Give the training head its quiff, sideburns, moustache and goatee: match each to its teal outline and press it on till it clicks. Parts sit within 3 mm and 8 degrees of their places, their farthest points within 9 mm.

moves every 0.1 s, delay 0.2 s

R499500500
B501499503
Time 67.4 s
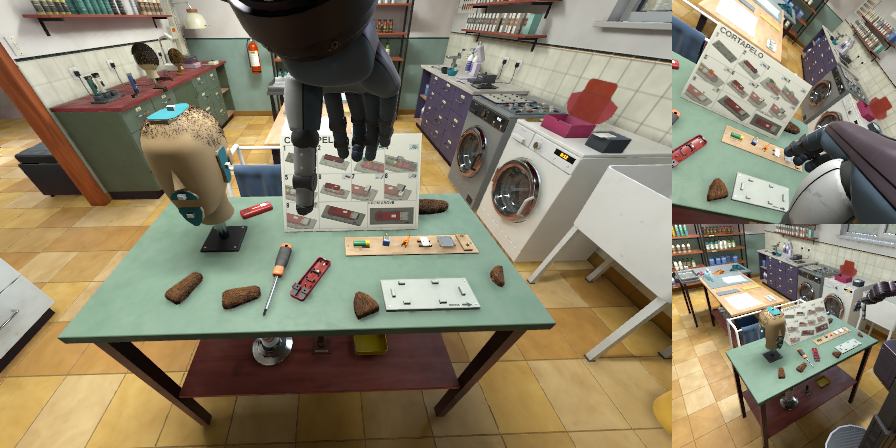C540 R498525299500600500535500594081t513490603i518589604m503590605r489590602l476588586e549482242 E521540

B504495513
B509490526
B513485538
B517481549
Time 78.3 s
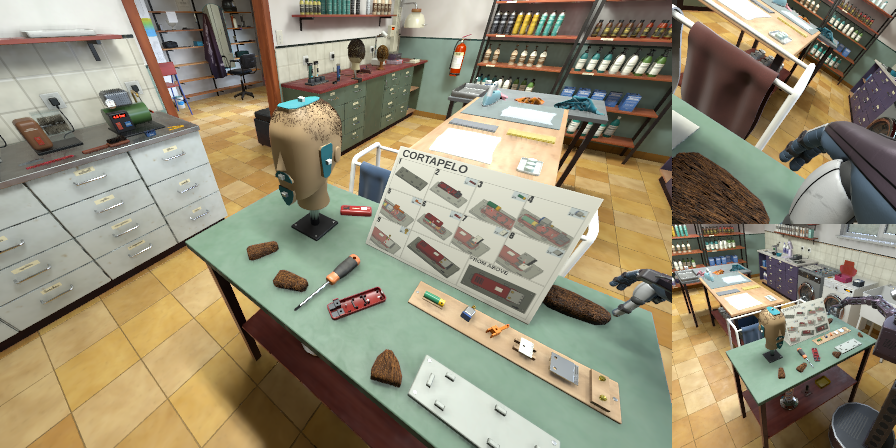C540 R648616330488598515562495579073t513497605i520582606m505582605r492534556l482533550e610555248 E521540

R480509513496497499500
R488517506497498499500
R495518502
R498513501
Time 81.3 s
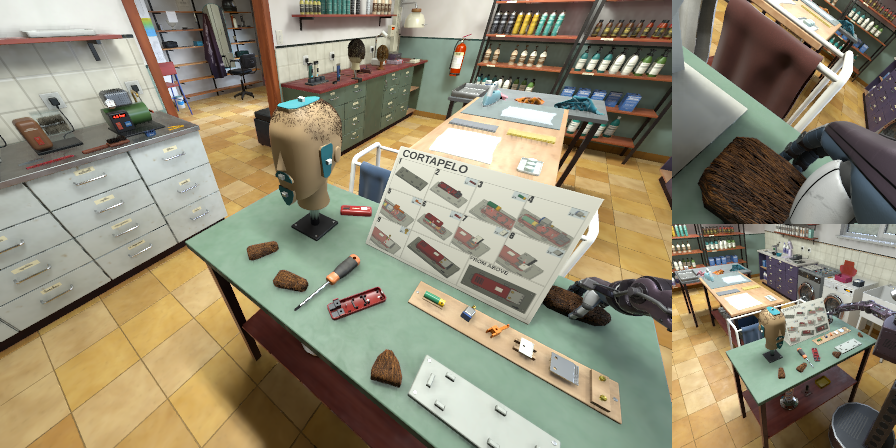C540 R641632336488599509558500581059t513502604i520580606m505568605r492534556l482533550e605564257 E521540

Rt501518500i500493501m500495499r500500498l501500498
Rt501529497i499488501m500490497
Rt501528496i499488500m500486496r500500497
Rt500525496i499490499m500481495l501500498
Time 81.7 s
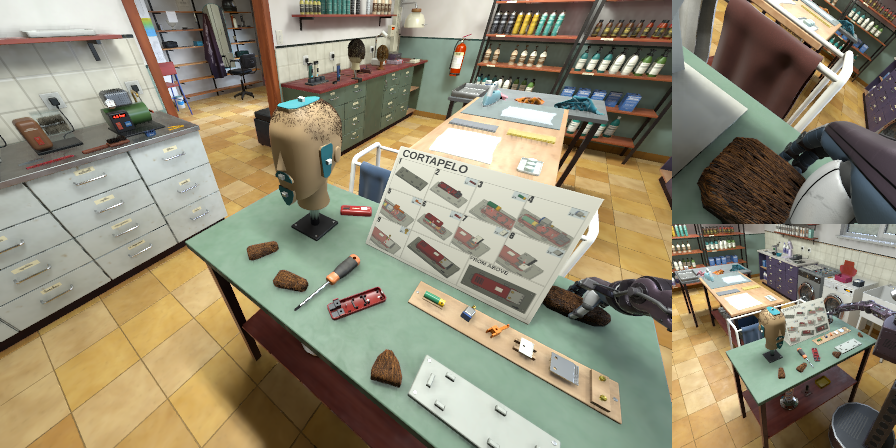C540 R641632336488599509558500581054t513506604i520576606m505568605r492534555l482533550e605564257 E521540

R498494499t500525495i500490499m500479494r500500498
R498488499r500500498l501500498
R499481499t500526495i500492499r500500498l500500498
R499476499
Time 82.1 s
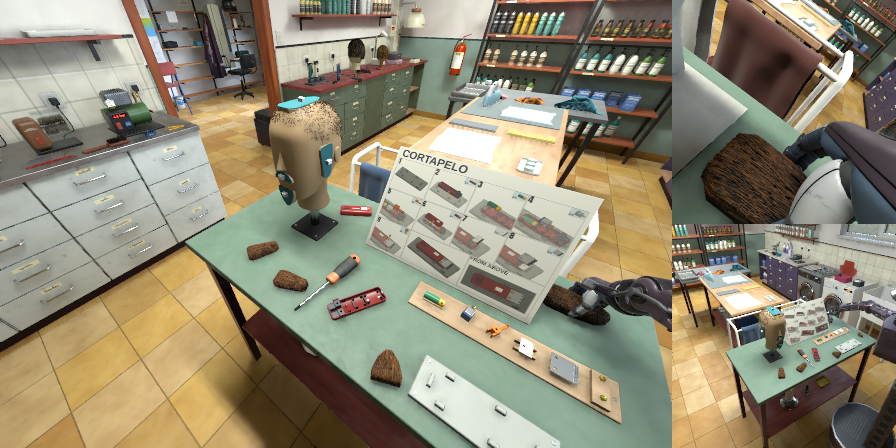C540 R640631336488599509558500581049t513508605i520571606m506568605r492533552l483533547e605562257 E521540

R498479499i499493500m499481495r500500498l500500498
R498484500
hold
R499496499r500501498l500501499
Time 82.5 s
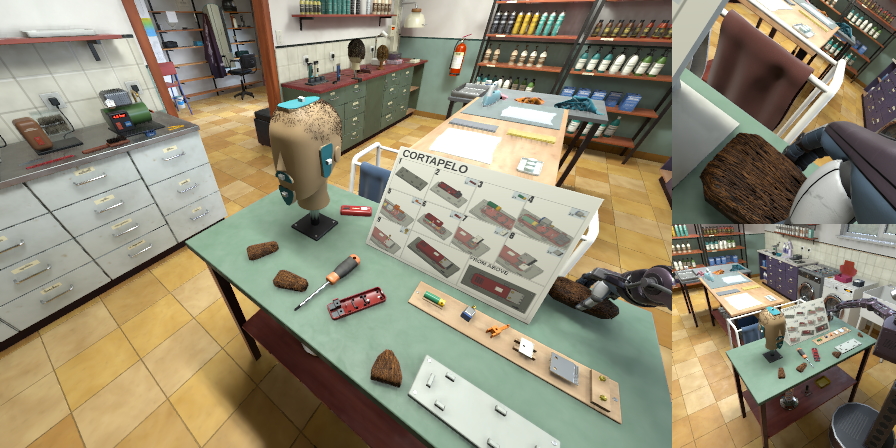C540 R640623336488599509559500581050t513507604i520571606m505568606r492533550l482533545e607558255 E521540

hold
hold
hold
R503493494500503502500
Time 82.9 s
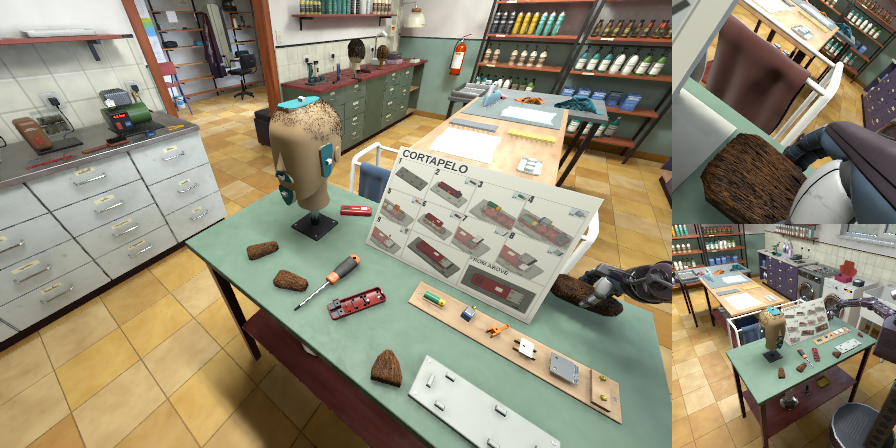C540 R641622336488599509559500581049t513508604i519571606m505568606r492534548l482534544e607557255 E521540

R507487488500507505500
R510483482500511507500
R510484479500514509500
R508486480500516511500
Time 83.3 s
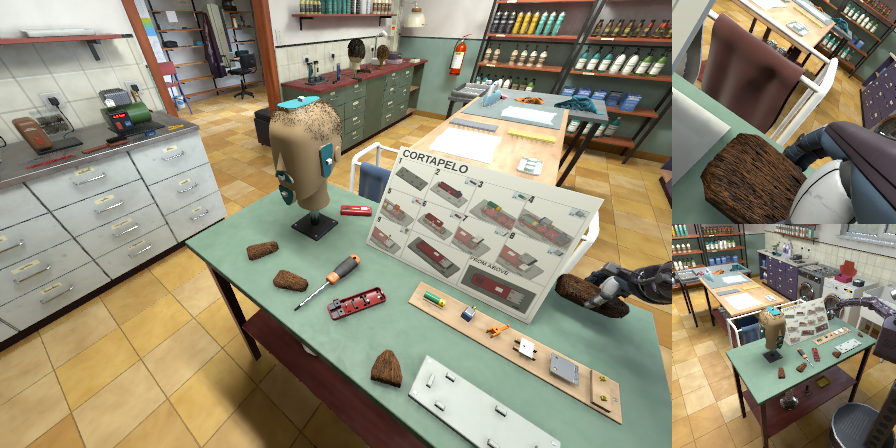C540 R643619333484598510564503577049t513508604i519571606m505568606r492534548l482534544e609555251 E521540

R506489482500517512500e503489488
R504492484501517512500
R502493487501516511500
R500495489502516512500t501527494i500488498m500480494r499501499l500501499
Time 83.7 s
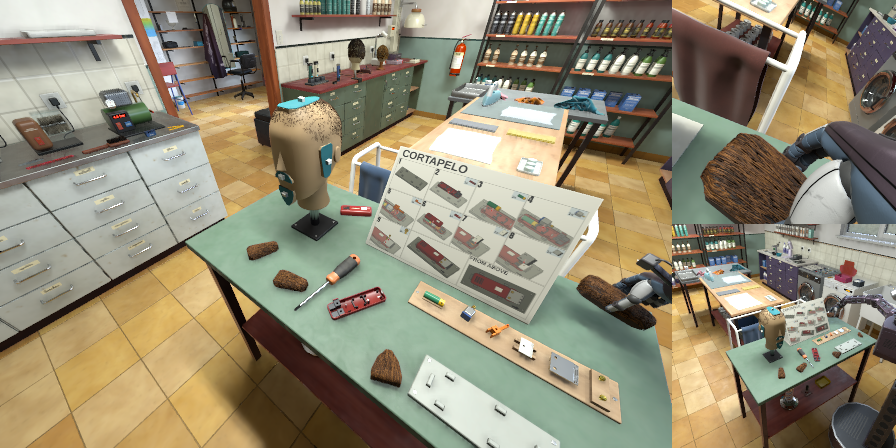C540 R646614326472595515578514561049t513508604i519571606m505568606r492534548l482534544e611551246 E521540

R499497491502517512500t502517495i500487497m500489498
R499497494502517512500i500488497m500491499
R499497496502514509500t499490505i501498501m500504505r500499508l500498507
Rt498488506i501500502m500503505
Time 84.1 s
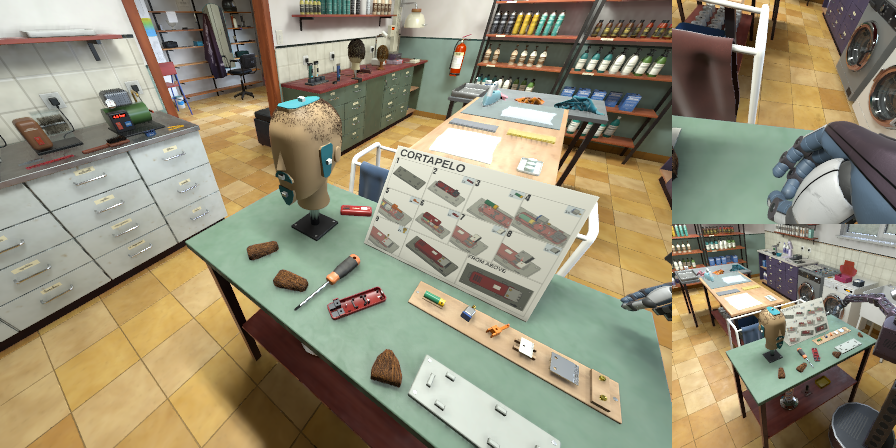C540 R646612322461589525587526542000t514539598i519556604m505545600r491535547l482535543e612550243 E521540

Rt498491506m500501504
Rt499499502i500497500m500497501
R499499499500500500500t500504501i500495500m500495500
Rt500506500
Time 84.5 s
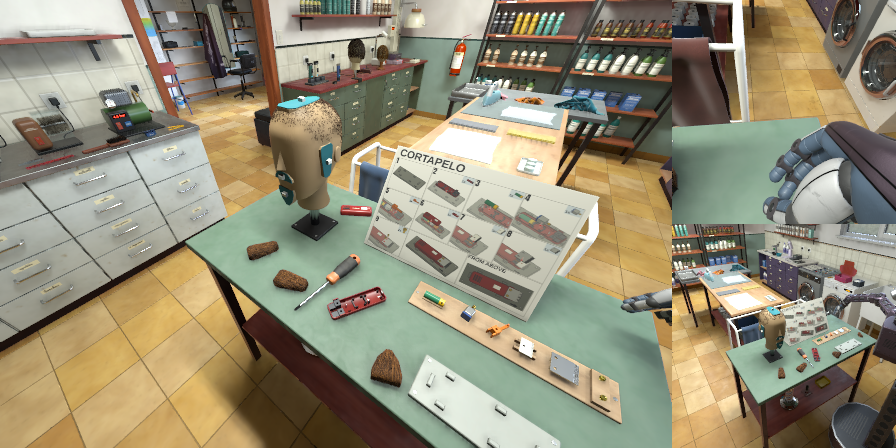C540 R647612322458586530589531534009t513529604i520555605m505546606r491534555l482533550e612550243 E521540

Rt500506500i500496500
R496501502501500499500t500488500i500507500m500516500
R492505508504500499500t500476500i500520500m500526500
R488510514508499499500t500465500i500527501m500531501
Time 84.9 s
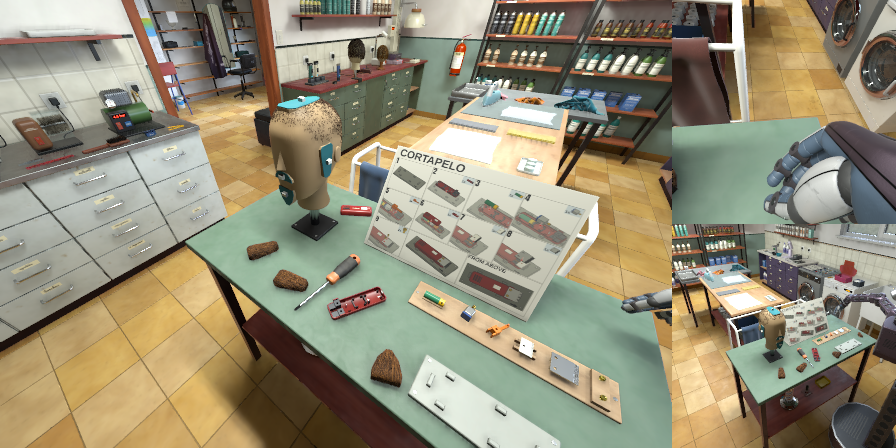C540 R647612322458586530589531534000t513534605i520550605m505543606r491534555l482533550e612550243 E521540

R486513517511499498500t500473499i500524500m500524500
R485514518514499497500m500515499e502514497
R484514517516499497500m500508499
R485514517517499497500
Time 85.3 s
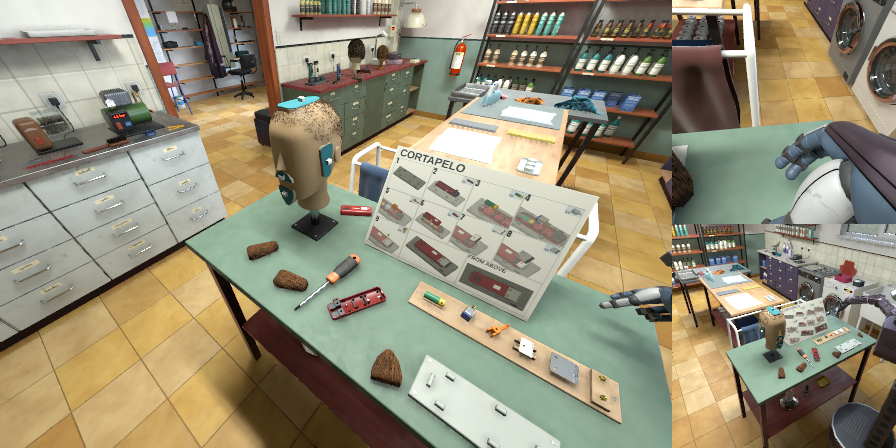C540 R642616328460582540589525538063t513501605i520578606m505576606r491534555l482533550e612553243 E521540

R485513517516499497500e499515504
R485513517515499497500e497518503
R485512516514498498500e498526502
R488509513511498498500e497528497
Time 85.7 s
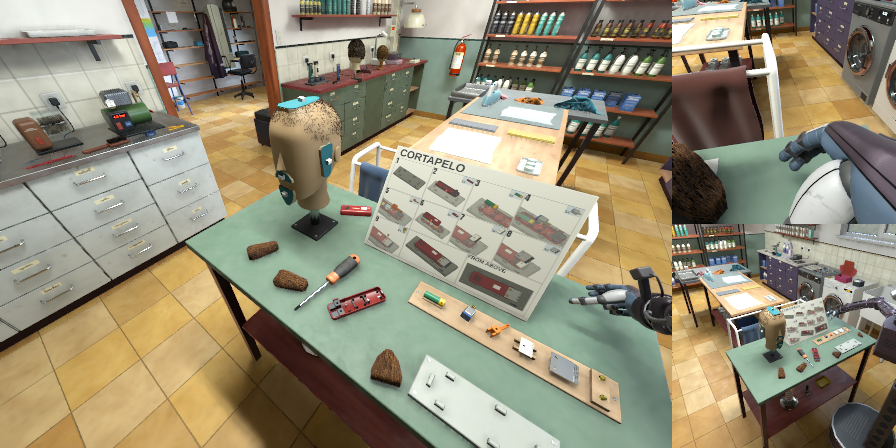C540 R637622336462573557589512544071t513498604i520581606m505581605r491534555l482533550e612559244 E521540

R492507510508500499500e497526498
R495503506505500499500
hold
R498499501501500499500
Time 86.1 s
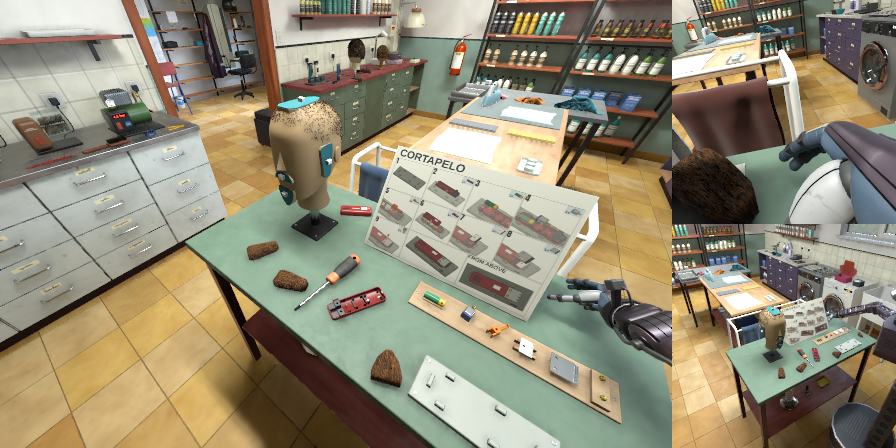C540 R633626341462565566588504546071t513498604i520581606m505581605r491534555l482533550e610569243 E521540

R499499500
hold
hold
hold
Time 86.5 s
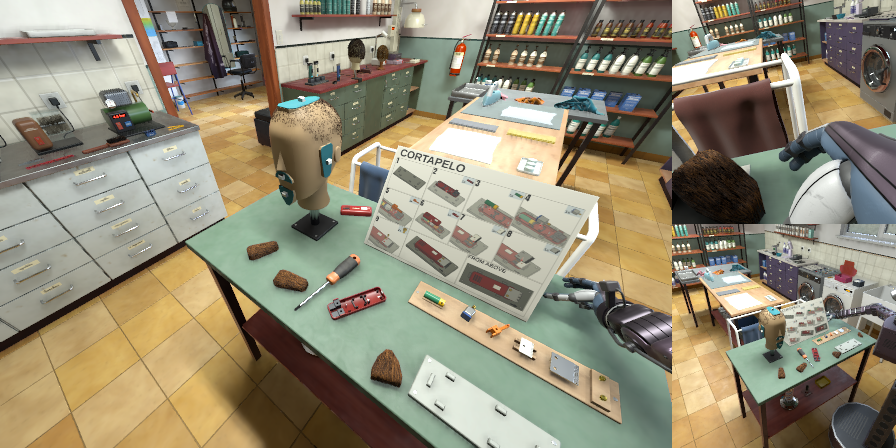C540 R633626342463564567588503547071t513498604i520581606m505581605r491534555l482533550e610570243 E521540

R495504506
R491509513500499500500t500504500i500496500m500496500
R488511518t500506501i500498500m500498500
R489509517t500503500i500497500m500497500
R490507514t500505500m500498500
